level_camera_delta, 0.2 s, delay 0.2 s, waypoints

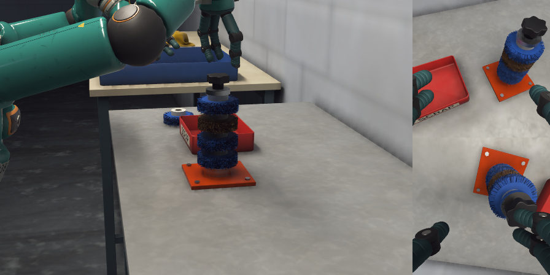R 37 185 1167, 15 99 8, -46 -1 89, 68, tips 0 -43 146, 12 42 146, -12 42 146. L -99 204 1364, 74 65 -19, -24 0 -97, 104, tips 0 61 145, 12 -60 147, -12 -60 147. Base. Camera 464, 0 29 96, 100 0 0

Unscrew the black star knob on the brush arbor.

R479506567493535519501t500500500i500500500m500501500 L500499500500500500501t500501500i500499499m500499499 B500500500
